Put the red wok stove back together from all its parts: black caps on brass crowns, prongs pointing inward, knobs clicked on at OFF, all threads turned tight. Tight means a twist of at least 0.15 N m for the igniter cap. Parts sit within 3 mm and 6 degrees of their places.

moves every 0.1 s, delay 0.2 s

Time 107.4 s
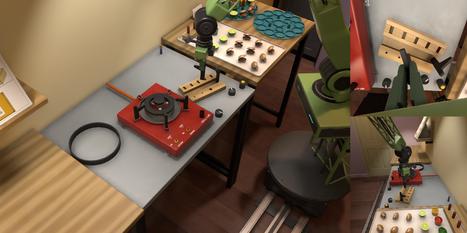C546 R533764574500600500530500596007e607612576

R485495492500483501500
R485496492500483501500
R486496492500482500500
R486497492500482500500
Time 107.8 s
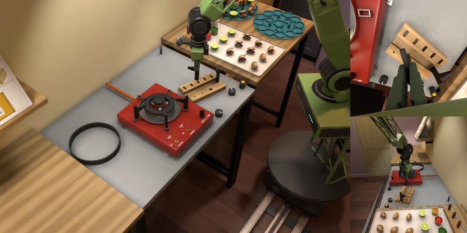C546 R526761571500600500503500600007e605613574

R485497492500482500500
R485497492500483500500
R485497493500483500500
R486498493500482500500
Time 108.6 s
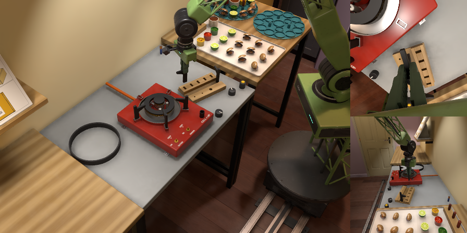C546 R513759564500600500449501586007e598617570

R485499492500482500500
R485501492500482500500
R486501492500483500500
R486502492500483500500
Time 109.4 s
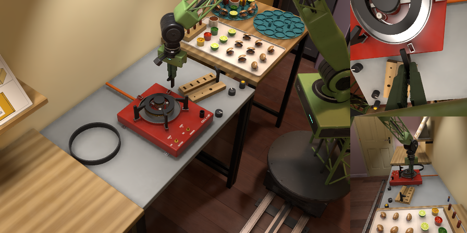C546 R501760557500600500413500550007e589623566

R495506497500494501500
hold
R500501500500499500500
hold
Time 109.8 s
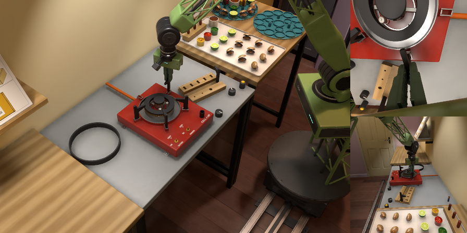C546 R497763555500600500406500535007e585625565

hold
R500504501
R500509501
R500511500
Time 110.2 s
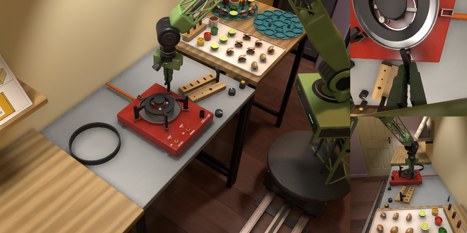C546 R497763555500600500406500534007e585625565

R500510500
R500508500
R500505500
R500502500
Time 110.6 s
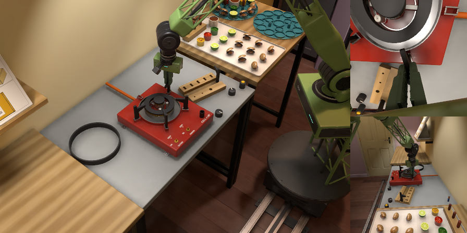C546 R497768555500600500406500534007e583627565

hold
hold
R500502500500500500512
hold
hold
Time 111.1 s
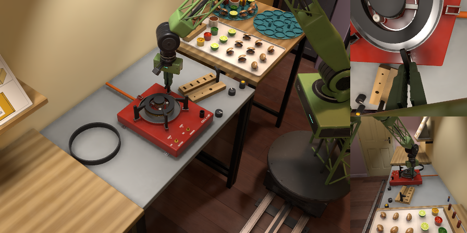C546 R497768555500600500406500534007e582628565

R500500500
hold
hold
hold
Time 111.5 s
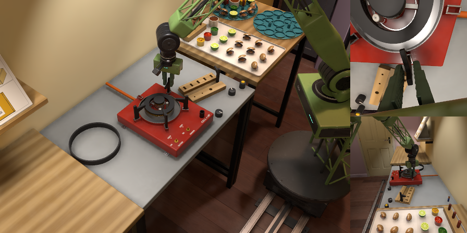C546 R497769555500600500406500534019e582628565

R500491500
R500483500
R503478501500499500500
R506478504500498500504
R515480509500495500500
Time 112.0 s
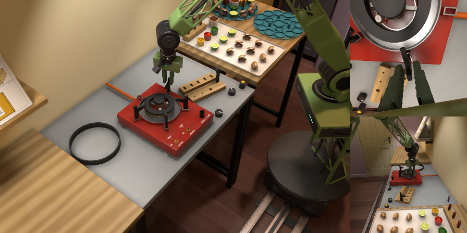C546 R497766555500600500406500534019e584626565

R525486515500491500500
R535492521500488500500
R542497524500485500500
R544502526500484500500
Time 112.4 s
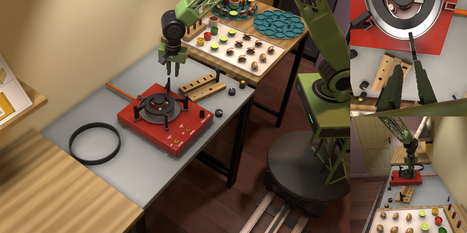C546 R503757559500600500404500526023e592620568

R544506526500485499500
R543508526500485499500
R543510525500485500500
R543511525501485500500
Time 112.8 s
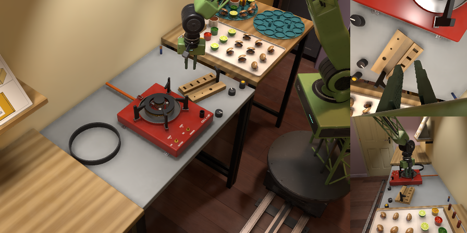C546 R522758570500600500400500503023e605613574

R542513525501485499500
R539514523500486499500
R534514520500488499500
R524512514501492500500
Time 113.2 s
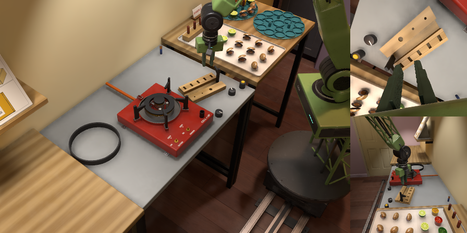C546 R542763581500600500402500480023e613609579

R513509508501496500500
R505505503
hold
hold
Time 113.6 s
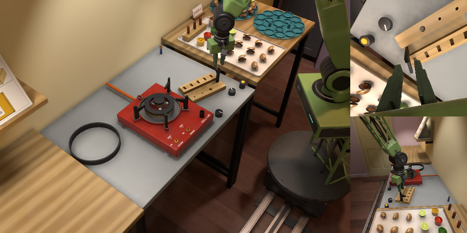C546 R553768588500600500406500467023e616608582

R500500500
R500501500
R500508500500499500500
R500515500
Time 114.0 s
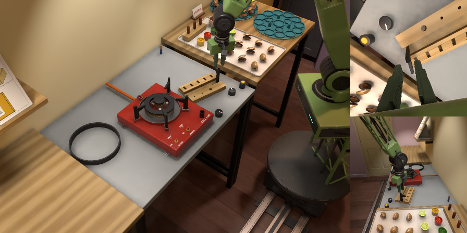C546 R553768588500600500406500467023e615608582

R500520500
R500521500
R500517500
R500511500
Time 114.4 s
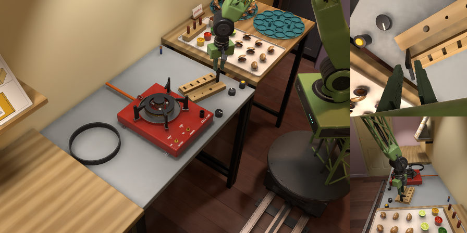C546 R553775588500600500406500466023e610610583

R500505500
hold
hold
R500500500500500500477
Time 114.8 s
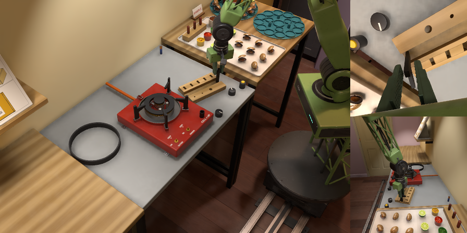C546 R553780588500600500406500466023e605613583

hold
hold
hold
hold
hold
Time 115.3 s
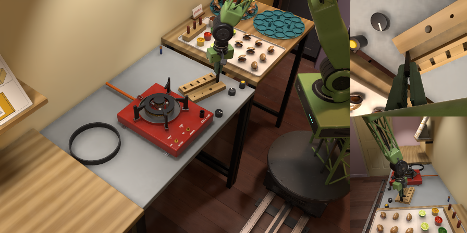C546 R553780588500600500406500466007e605613583

hold
hold
R500491500
R500480499
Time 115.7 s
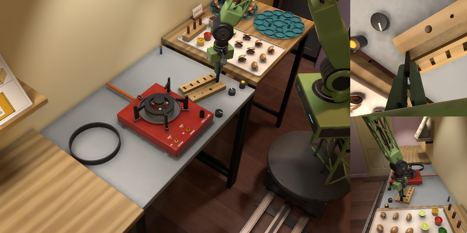C546 R553780588500600500406500466007e605613583

R498469498500502500500
R494462497500505500500
R488461494500510500500
R482466491500516500500
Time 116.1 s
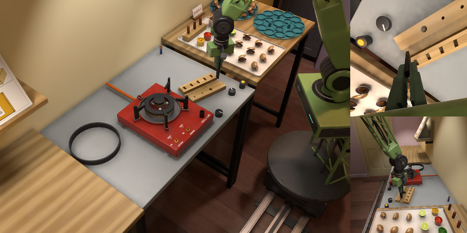C546 R552769587500600500405500469007e612609582

R478474490499518500500
R478479490499518500500
R478483490500518500500
R478486490500519500500
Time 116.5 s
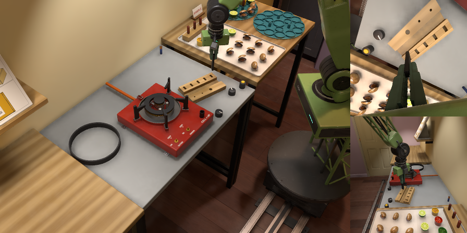C546 R544755583500600500400500492007e621606580

R479488490500519500500
R479490489500518500500
R478491489500518501500
R478491490500518501500
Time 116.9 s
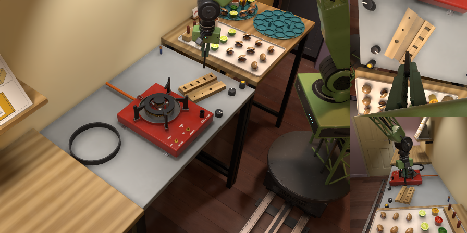C546 R535749579500600500402500521007e619606578

R479492490500518500500
R479493489500519500500
R479494489500519500500
R479494490500518500500
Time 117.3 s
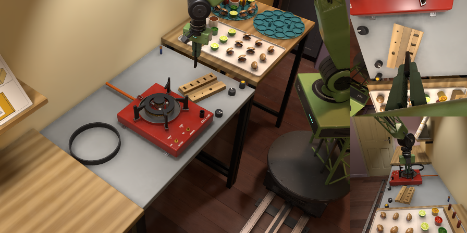C546 R525746574500600500412500548007e614608576

R478495490500518500500
R479495490500518500500
R479497490500518501500
R479498489500518501500
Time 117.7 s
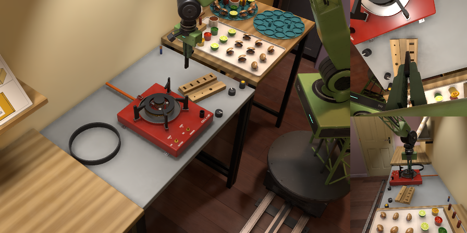C546 R515743570501600500429500571007e609611574

R479497489500518500500
R478498490500518500500
R478499490500519500500
R479499489500519501500
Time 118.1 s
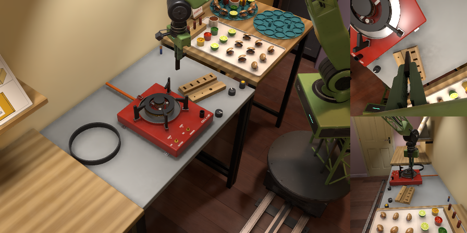C546 R506742565500600500452500588007e603614571

R479500489500518501500
R479501490499518500500
R478501490499518500500
R479502490500518500500
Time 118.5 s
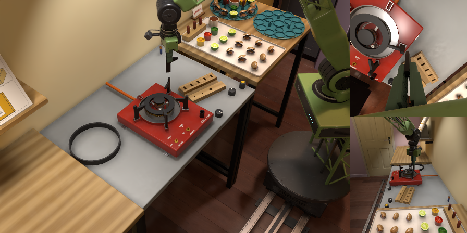C546 R496742560500600500479500598007e596618569

R479503490500518500500
R478504490500518501500
R478506489500518501500
R479506489500518500500
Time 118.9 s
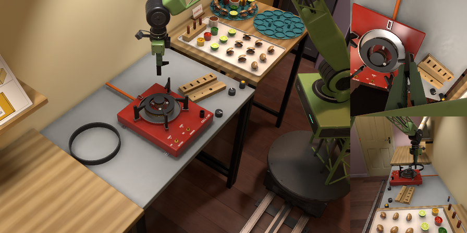C546 R487743556500600500507500600007e588623567

R479509490500519500500
R479510490500519500500
R479514490500518500500
R479519490500517500500
